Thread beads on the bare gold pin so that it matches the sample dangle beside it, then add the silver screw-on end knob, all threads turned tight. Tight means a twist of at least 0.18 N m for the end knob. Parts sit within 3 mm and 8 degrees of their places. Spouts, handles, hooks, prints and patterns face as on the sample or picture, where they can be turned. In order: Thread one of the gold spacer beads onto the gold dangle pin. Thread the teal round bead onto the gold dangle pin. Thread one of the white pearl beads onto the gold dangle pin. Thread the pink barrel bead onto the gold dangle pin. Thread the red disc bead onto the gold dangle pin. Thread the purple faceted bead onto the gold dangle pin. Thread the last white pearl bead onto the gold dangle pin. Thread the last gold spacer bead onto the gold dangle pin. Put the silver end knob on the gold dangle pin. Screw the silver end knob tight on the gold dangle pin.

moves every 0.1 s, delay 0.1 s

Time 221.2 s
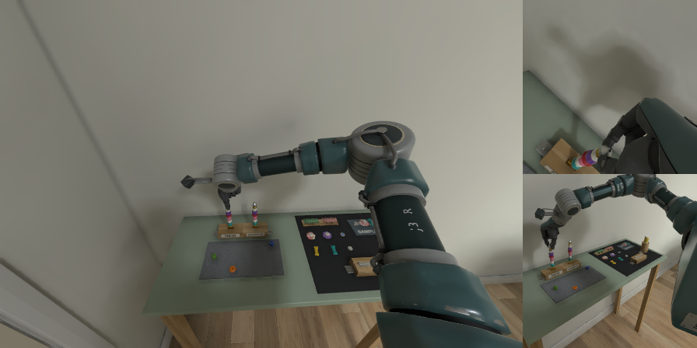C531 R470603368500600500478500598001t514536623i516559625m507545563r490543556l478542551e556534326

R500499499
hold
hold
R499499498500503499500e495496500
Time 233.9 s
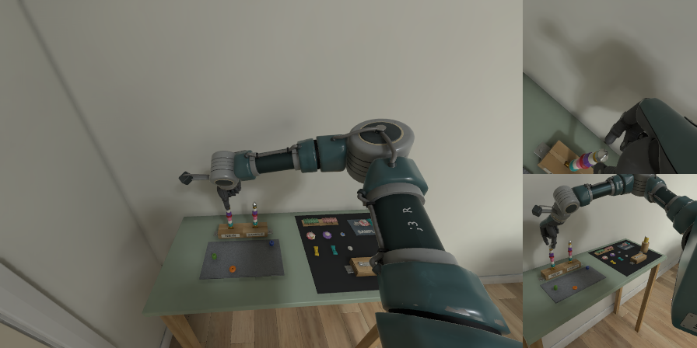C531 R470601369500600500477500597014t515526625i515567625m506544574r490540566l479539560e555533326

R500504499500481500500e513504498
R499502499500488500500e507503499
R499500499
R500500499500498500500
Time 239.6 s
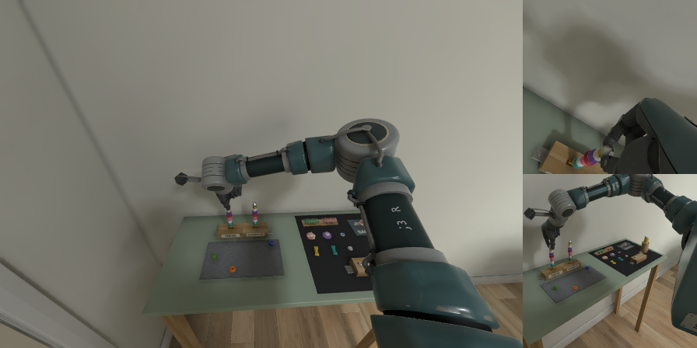C531 R470603368500600500501500600000t510538623i516560625m506545562r490543556l478542551e550533327

R500499499499504500500
R500499499499504500500
R500500498500503500500t502528483i506474485
Rt499529483i506474484
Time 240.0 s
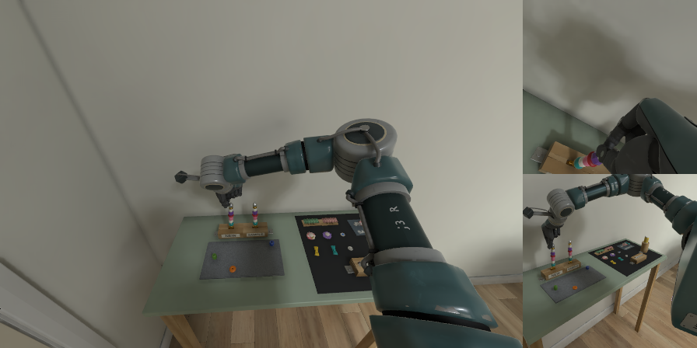C531 R470603368500600499506501600000t522546621i517551622m506545562r490543556l478542551e549533327

Rt493497503i499506504m500499512r500497510l501497509
Ri499504503
Rt496499502i499502502
Ri500497501
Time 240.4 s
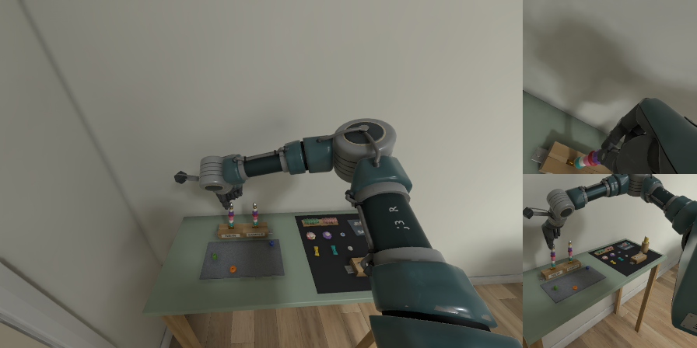C531 R470603368500600500507500600000t516542624i516556625m507544573r490540565l479539558e549533327

Rt499498500i500498500
R498499499t500494500i500502500
R496499499t500495500i500504499
R494500499
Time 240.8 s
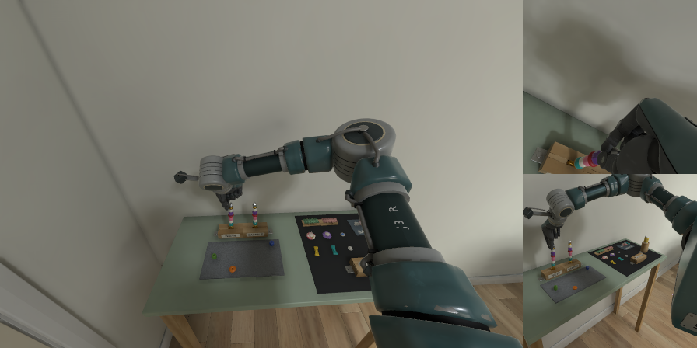C531 R470603368500600500507500600000t515539624i516555625m506544574r490540566l479539560e548533327

R493500498i500504500
R493499499i500501500
R494499499i500499500
R496499499
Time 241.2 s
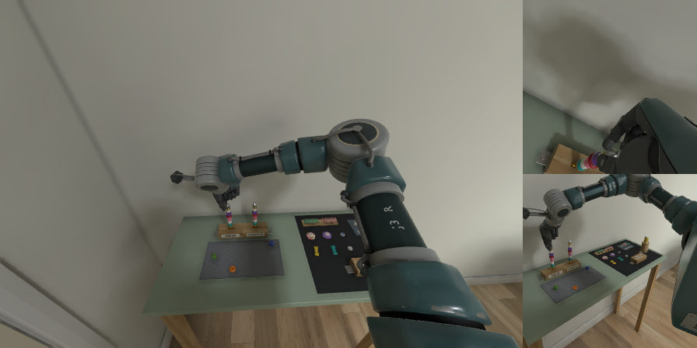C531 R467603368500600500507500600000t515537625i516559625m506544574r490540566l479539560e546533327

hold
hold
R499494499
R500488499t500497500i499503500
R501483498t500491500i499509500
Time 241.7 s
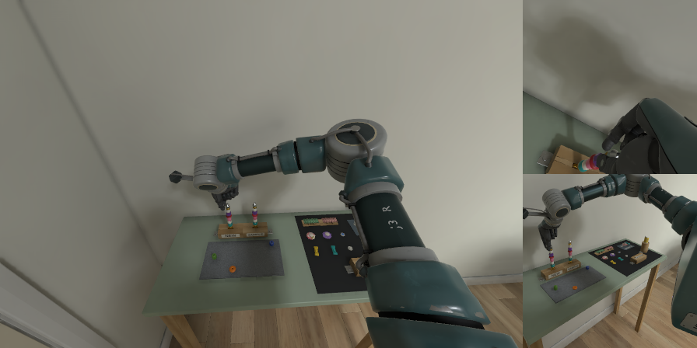C531 R467602368500600500507500600000t515537625i516557625m506544574r490540566l479539560e545533327

R502482498t500490500i499510500
R506485500
R510491501
R508497500
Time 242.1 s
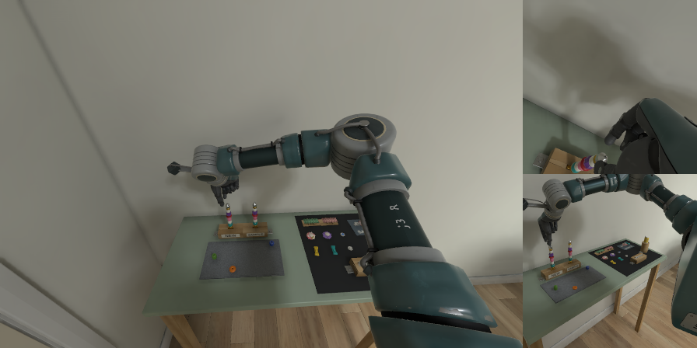C531 R468596368500600500507500600012t515528625i515566625m506544574r490540566l479539560e547530326

hold
R499499499
hold
hold
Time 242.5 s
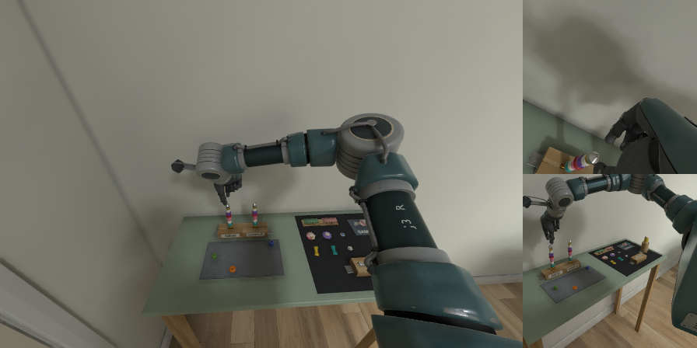C531 R470595369500600500507500600014t515526625i515567625m506544574r490540566l479539560e549530326

hold
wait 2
R500501498500497500500
R500503498501493500500e506500499
R500506499501486500500
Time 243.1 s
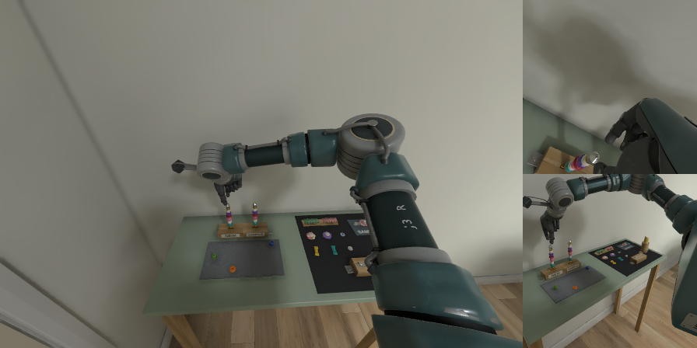C531 R470595368500600500504500600014t515526625i515567625m506544574r490540566l479539560e550530326

R500508499500480500500
R500510499500477500500
R500510499500475500500
R500510498500475500500e519511499
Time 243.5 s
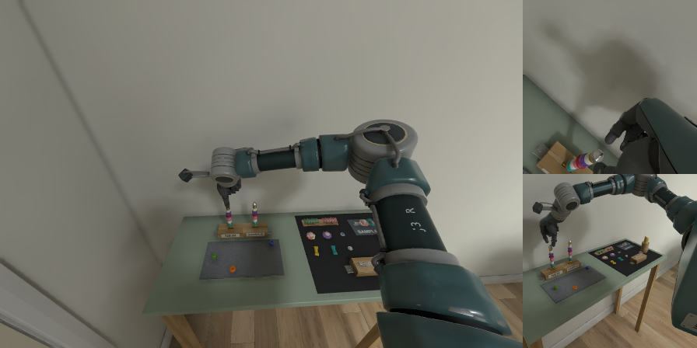C531 R470599369500600500475500597014t515526625i515567625m506544574r490540566l479539560e556533326

R500509498500478501500e517508498
R500507499500484501500
R500505499500490500500
R500502499500495500500
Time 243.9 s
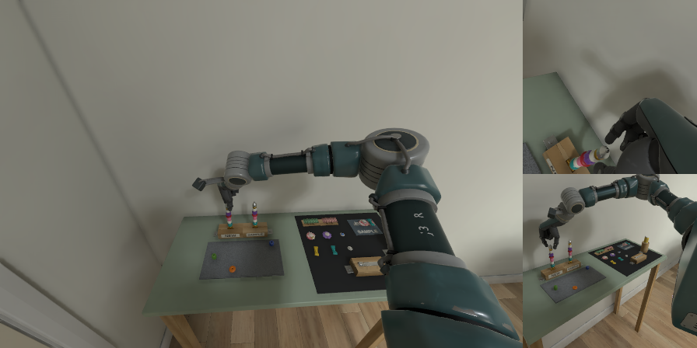C531 R470603369500600500449500586014t515526625i515567625m506544574r490540566l479539560e562536325

hold
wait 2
R499499498
R499499497500499499500
hold
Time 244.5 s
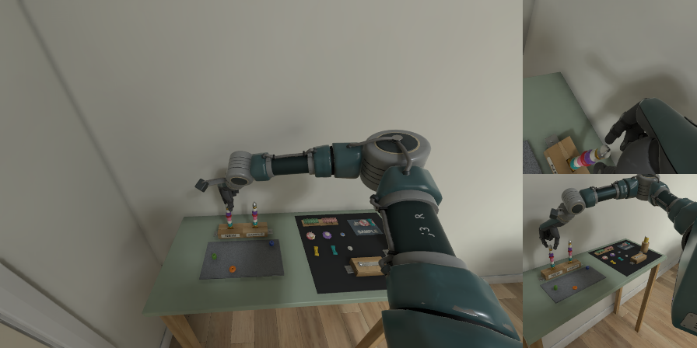C531 R470603368500600500446500584014t515526625i515567625m506544574r490540566l479539560e563537325

hold
hold
hold
R499499498500499501500
hold
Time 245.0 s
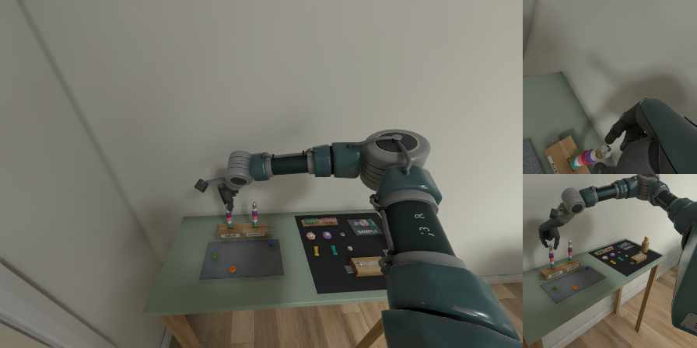C531 R470603368500600500445500584014t515526625i515567625m506544574r490540566l479539560e563537325

hold
hold
R499500499500501499500
R500501499500502499500
hold
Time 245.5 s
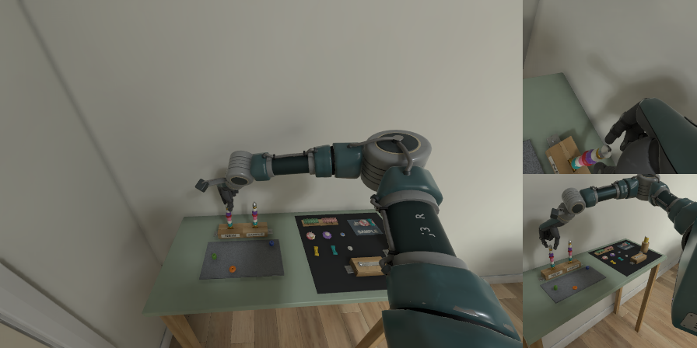C531 R470603368500600500445500584014t515526625i515567625m506544574r490540566l479539560e563537325

hold
hold
Rt500506500i500496500
hold
Rt500506500i500496500
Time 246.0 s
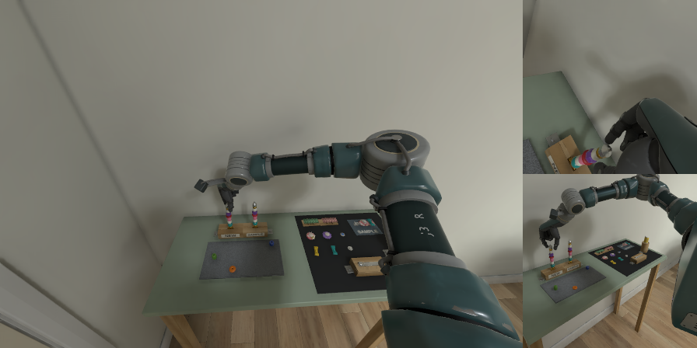C531 R470603368500600500446500584013t515527625i515567625m506544574r490540566l479539560e563537325

Rt500505500i500496500
Rt500505500i500496500
Ri500496500
Rt500507498i501494498
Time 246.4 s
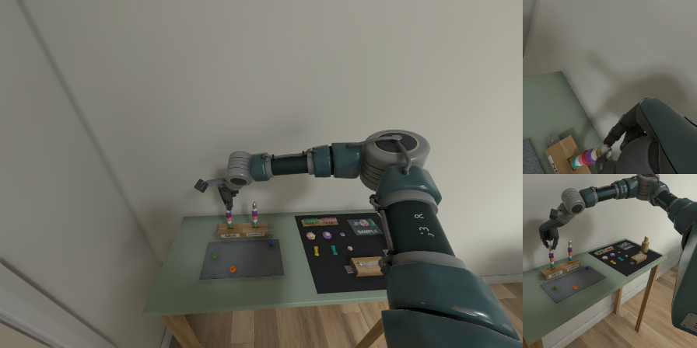C531 R470603368500600500446500584004t515534625i515562625m506544574r490540566l479539560e563537325

Rt502522491i504478491m500500497r500501498l500500498
Rt504536481i507466481r500500497
Rt505539478i508462478m500500497l501500497
Rt505539478m500500497r500500497l501501497
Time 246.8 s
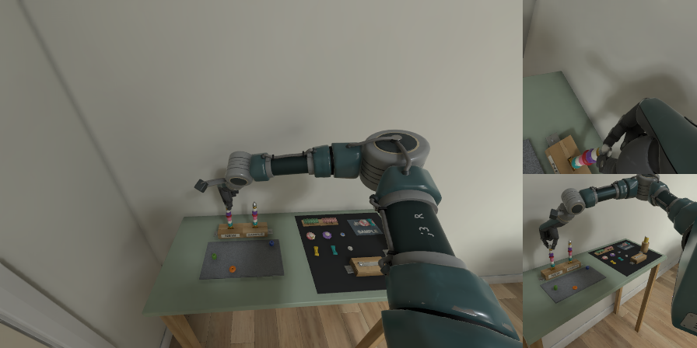C531 R470603368500600500446500584000t515537624i516560625m507544572r490541564l479539558e563537325

Rm500500497r500500497
Ri508462477m500500497l500500498
Rt506538478m500500497r500500497l500500498
hold
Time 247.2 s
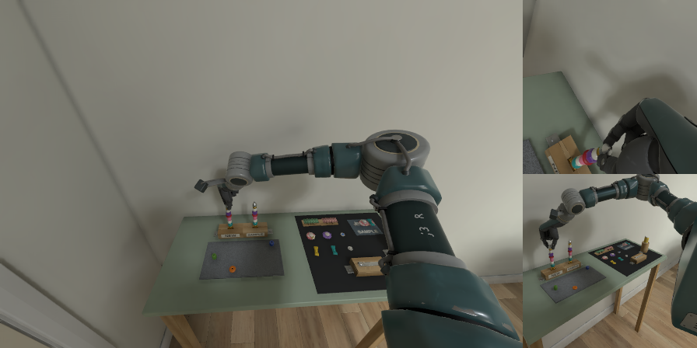C531 R470603368500600500446500584000t515538624i516560625m507544568r490540560l479539555e563537325

Rm500500497r500501497l500501498
hold
R499499498500502500500m500500497r500501498l500501498
R499498498500505500500
R499498498500510500500
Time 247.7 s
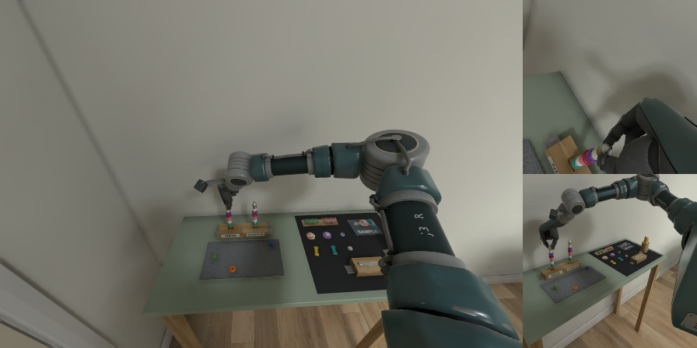C531 R470603368500600500448500585000t515538624i516560625m507544565r490541557l479541552e563537325

R499499499500515500500m500501498r499501499l500501499
R499499498500515500500
R499499498501512500500
R499499498501508499500
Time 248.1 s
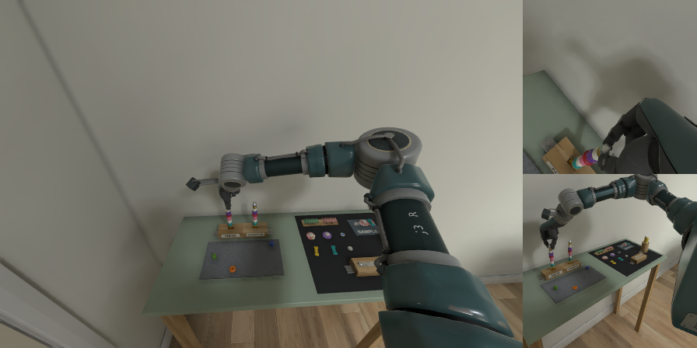C531 R470603368500600500465500594000t514538624i516560625m507545563r490542556l478542551e560536326

hold
hold
hold
R500499499499503500500
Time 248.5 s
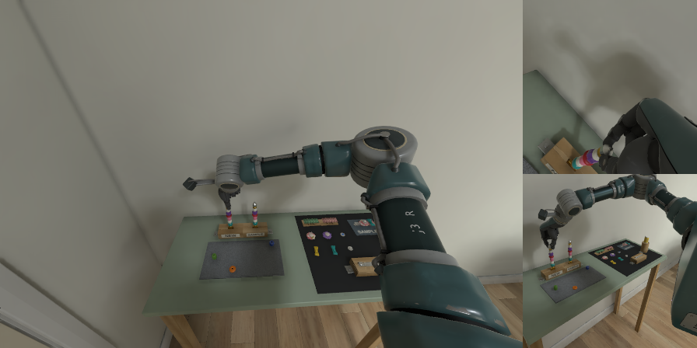C531 R470603368500600501470499595000t513538624i516560625m507545562r490542556l478542551e558536326

R500499499499507501500t510537479r500501499e495496500
R499500498499509500500
R499499498500508500500
R499499498500505500500
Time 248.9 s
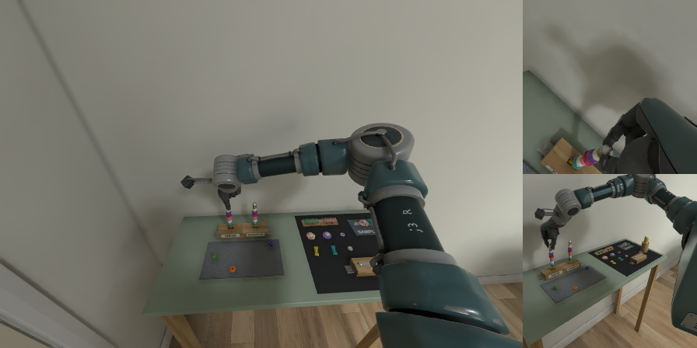C531 R470603368500600500479500598000t512538624i516560625m507545562r490543556l478542551e556534326

Rt512538478i508462478
hold
R500499499
hold
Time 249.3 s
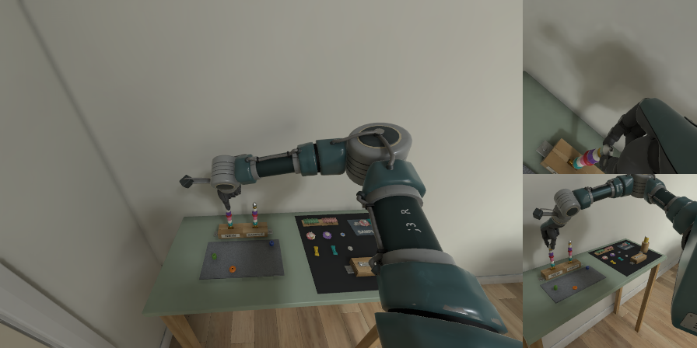C531 R470603368499600500482500598000t512538624i516560625m507545562r490543556l478542551e555534326

R500499499500503499500
R499499498500507499500
R499499498500509499500
R499500498500508499500t514538478i508463479
R500499499500505500500
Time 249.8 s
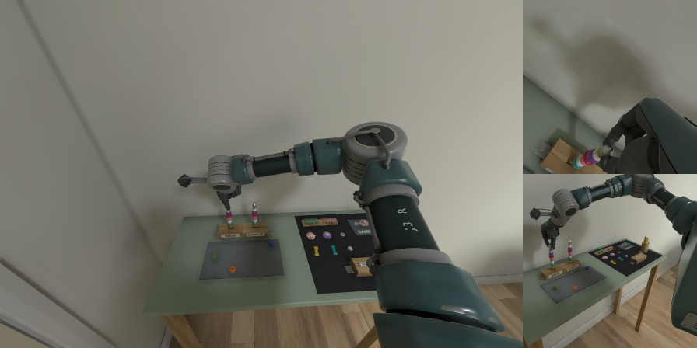C531 R470603368500600500489500599000t511538623i516560625m507545562r490543556l478542551e553534327

R500499499
hold
hold
R499500498500502499500t516538477
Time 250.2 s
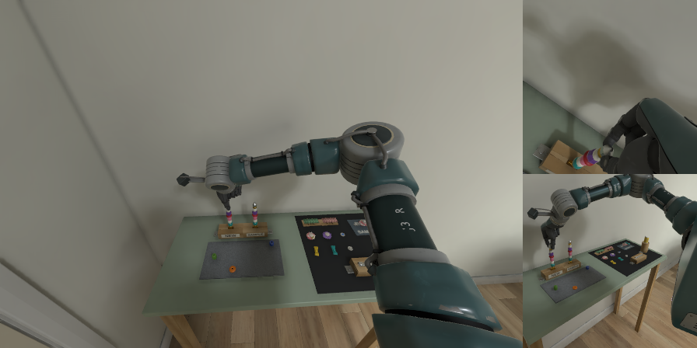C531 R470603368500600500493500600000t511538623i516560625m507545562r490543556l478542551e552534327

R499500498500504499500
R499499498500505499500
R500499499500505500500
hold
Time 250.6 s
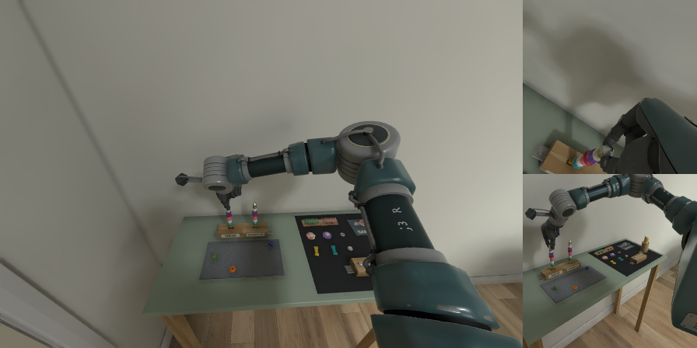C531 R470603368501600500498500600000t511538623i516560625m507545562r490543556l478542551e551534327

Rt517539477i508464479
hold
R499499498
hold
Rt518539477
R499499498500502500500
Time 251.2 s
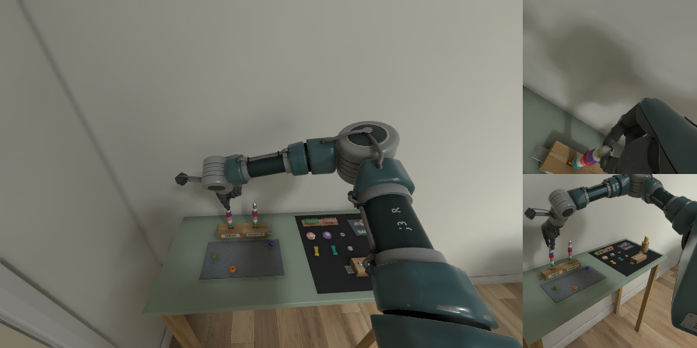C531 R470603368500600500500500600000t511538623i516560625m507545562r490543556l478542551e550534327

R500499498500503500500
R500499499500504500500t519539476i508464480
hold
hold
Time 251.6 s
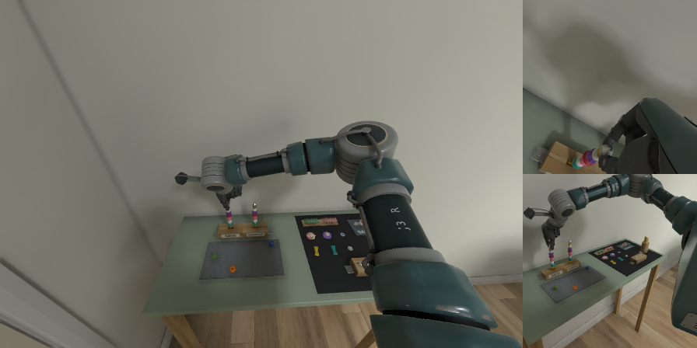C531 R470603368500600500503500600001t514537624i516560625m507545562r490543556l478542551e550534327

hold
Rt494527484i505477485
Ri503485490
hold
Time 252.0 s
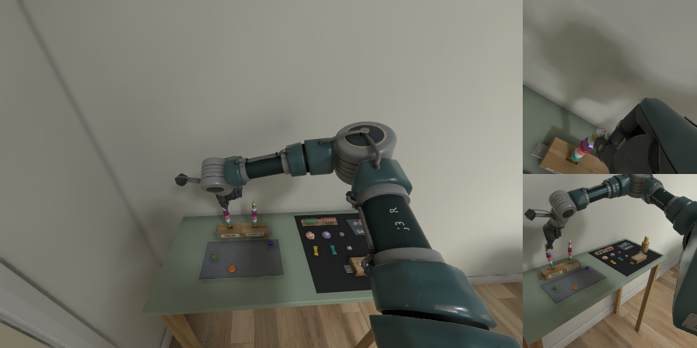C531 R470604367501600499503501600000t529551618i519539617m507545562r490543556l478542551e549534328

Rt487486506i497517508m499498512r500497510l501497509
Ri497513508
R497497502t487485505
Ri499506504
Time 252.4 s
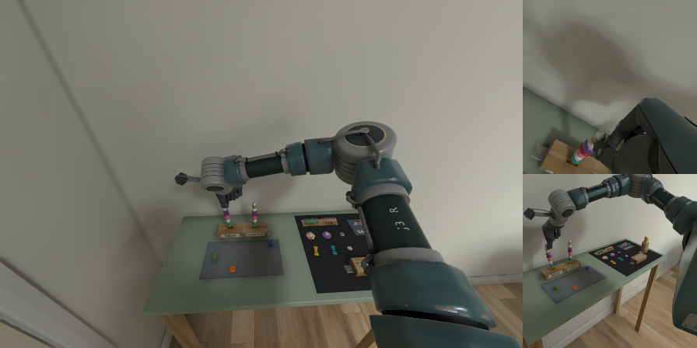C531 R470603368500600500504500600000t527547621i518545622m506543573r490540564l479539559e549534328

Rt492493502i498505502
R500499499t493492502i498508502
R502499499t491491502i497512503
R504498499t491489503i496516504
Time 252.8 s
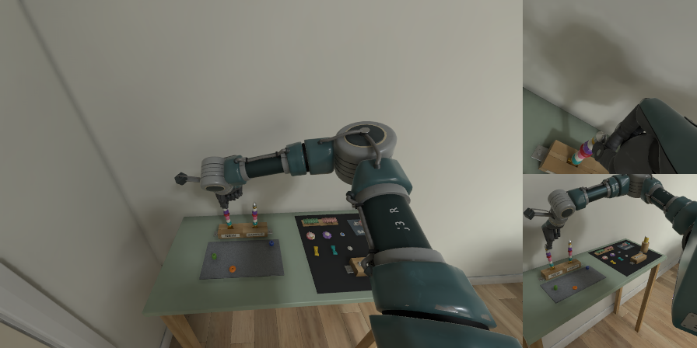C531 R470603368500600500504500600000t528546621i518543622m506543574r490540566l479539560e549534328

R505498499t491488503
R506499497t493493501
R505500497t497498500
R505499497t497500500i498501500
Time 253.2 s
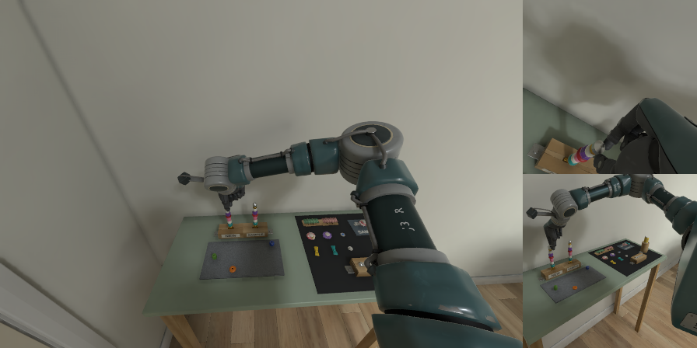C531 R473603367500600500504500600002t518534623i516559626m506544574r490540566l479539560e552534327

R504499498t498501501
Rt499500500i499496499
R500500498t500506498i501490497m500500497r500501498l500501498
Rt499501500i499500499m501500500r500500501l500501500
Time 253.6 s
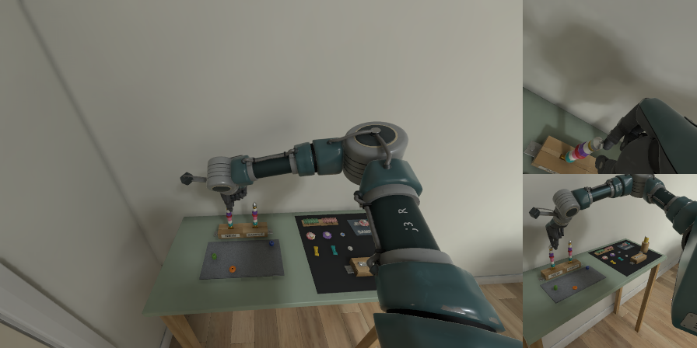C531 R474603367500600500504500600001t516535624i516558626m506544574r490540566l479539560e553534327

Ri499503500m500500501r500500501
Rl500500501
hold
hold
R500496499t500501500
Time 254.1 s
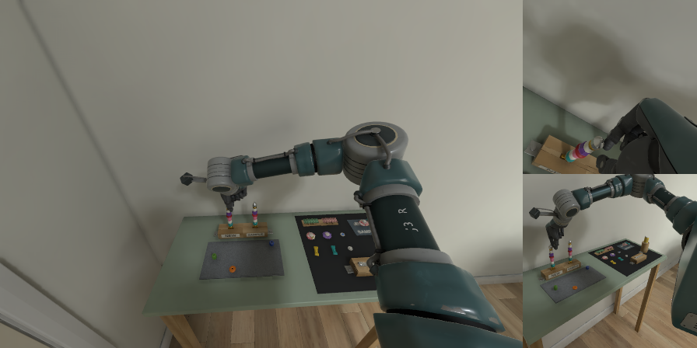C531 R474603367500600500504500600000t515535624i516558626m506544575r490540566l478540560e553534327

R500491499
R499486499e500492497
R498485499t500496500i499503500
R495485500t500491500i499509500
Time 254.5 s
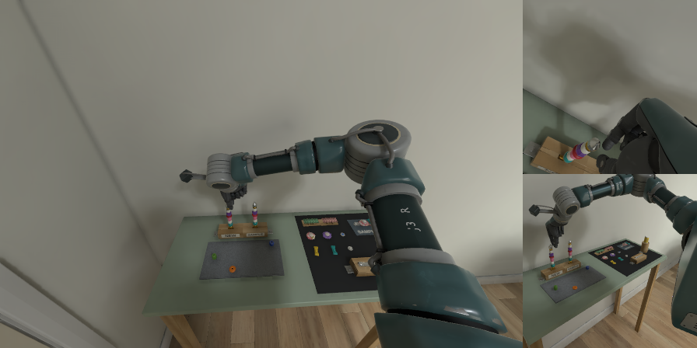C531 R474600367500600500504500600000t515536624i516558626m506544575r490540566l478540560e554532326

R492488502t500490500i499509500
R490492503
R491495502
R494497501
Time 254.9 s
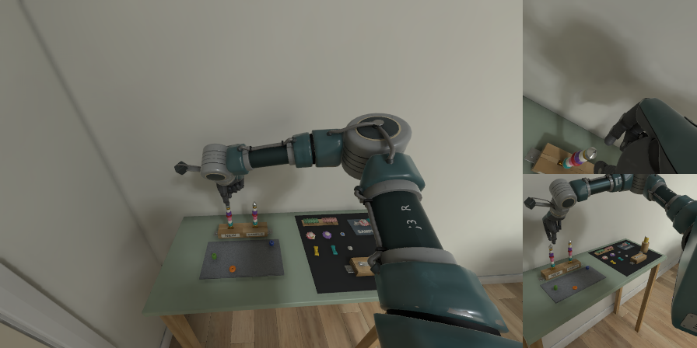C531 R472595368500600500504500600013t515527624i515566626m506544575r490540566l478540560e551530326

hold
hold
hold
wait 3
R500501498500497500500
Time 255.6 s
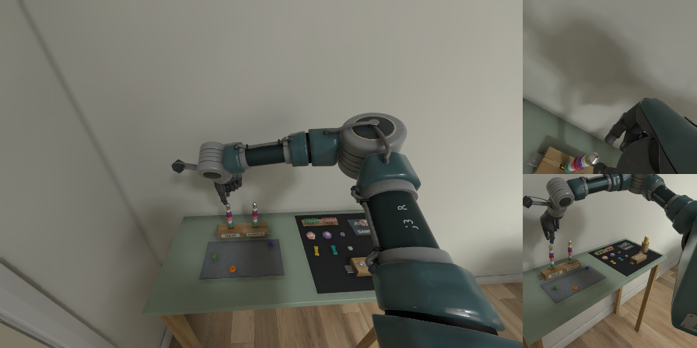C531 R470595369500600500504500600014t515526624i515567626m506544575r490540566l478540560e550530326

R500504498500494500500
R500509498500488500500
R500512498500483500500
R500514498500481500500e515508500
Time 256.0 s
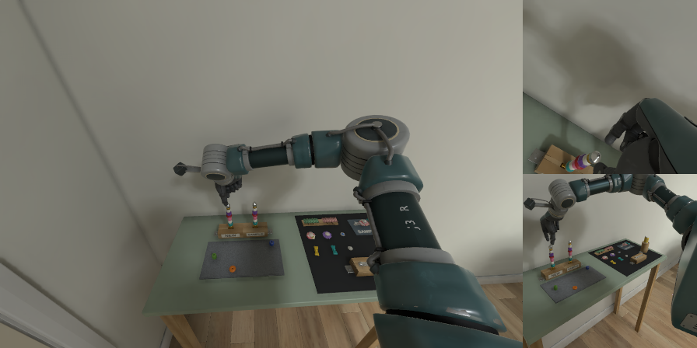C531 R470597369500600500494500600014t515526624i515567626m506544575r490540566l478540560e552531326

R500513498500482500500
R500510498500486500500
R500506498500491500500
hold
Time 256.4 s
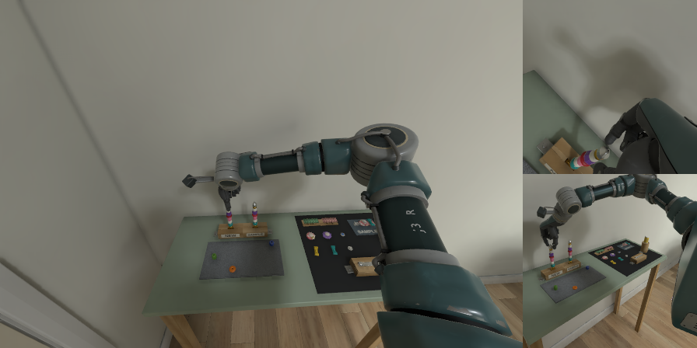C531 R470602368501600500470500595014t515526624i515567626m506544575r490540566l478540560e558535326

R499500498
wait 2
Rt500502500i500497500
Rt500504500i500494500
hold
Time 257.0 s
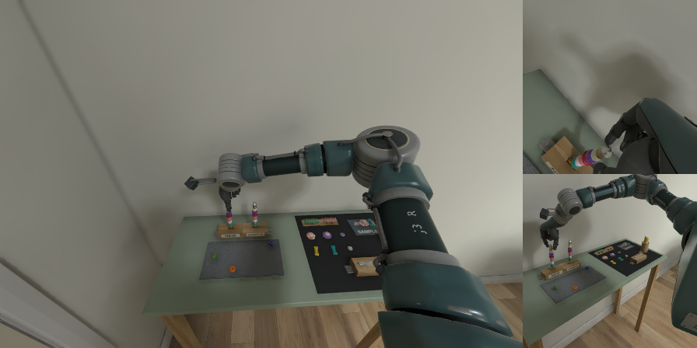C531 R470603368500600500467500594014t515526624i515567626m506544575r490540566l478540560e558536326

Rt500504500i500494500
Ri500494500
Rt499503500i500494500
Rt500501501i501494500
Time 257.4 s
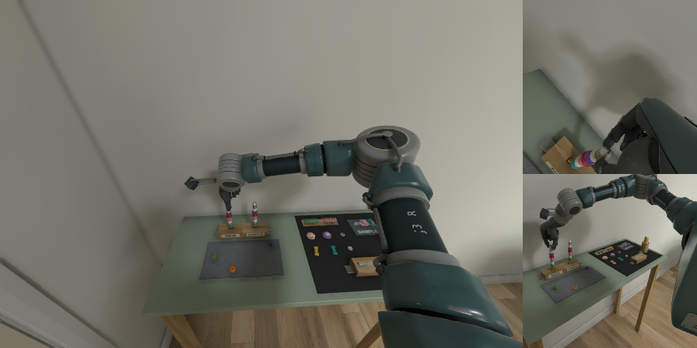C531 R470603368500600500467500594006t516530624i515560626m506544575r490540566l478540560e558536326

Rt501514496i503484494m500500498r500500499l501500499
Rt503530487i506470484m500500497r500500497l501500497
Rt506541478i509462474
Rt505540478i508463475m500500497r500500497
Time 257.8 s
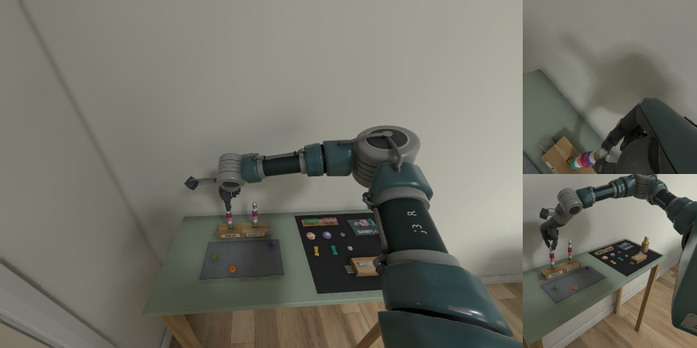C531 R470603368500600500467500594003t515531624i516556626m506544573r490540565l479540559e558536326

Rt505541478i508461475m500500497r500500497l500500498
Rm500500497l500500498
Rt505540479m500500497r500500497l501500498
Ri509460474m500500497r500500497l501501498
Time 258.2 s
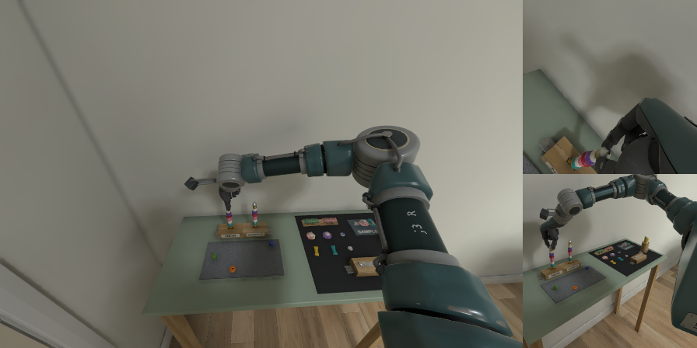C531 R470603368500600500467500594002t516533624i516556626m506544570r490540561l479540556e558536326

hold
Rm500500497r500501497l500500498
Rm500500497l500500498
R500499499500504500500
R500499499500508500500i509460475m500501497r500501499l500501499
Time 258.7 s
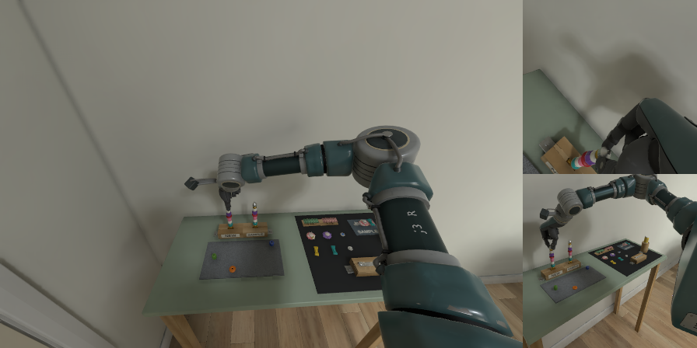C531 R470603368500600500467500594002t516533624i516556626m506544566r490540558l479540553e559536326

R499499498500514500500
R499499498500517500500
R499499498500516500500t507539479r499501499l500501499
R500499499500512500500
